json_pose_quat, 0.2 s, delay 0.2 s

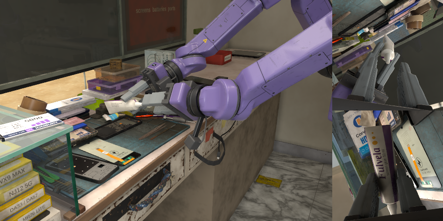R 692 -214 117, 85 24 -47, -47 -6 -88, 30. L 645 -141 135, 58 -77 -25, 71 33 62, 32. Camera 775 547 378, -21 -91 -35, -97 23 0
{"right": {"position": [0.692, -0.214, 0.117], "rotation": [0.422, -0.665, 0.541, -0.295], "gripper": 0.030}, "left": {"position": [0.645, -0.141, 0.135], "rotation": [0.607, 0.575, 0.545, -0.069], "gripper": 0.032}}

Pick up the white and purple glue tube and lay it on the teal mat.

{"right": {"rotation": [0.422, -0.665, 0.540, -0.296], "gripper": 0.020}, "left": {"position": [0.659, -0.159, 0.129], "rotation": [0.602, 0.578, 0.547, -0.068]}}
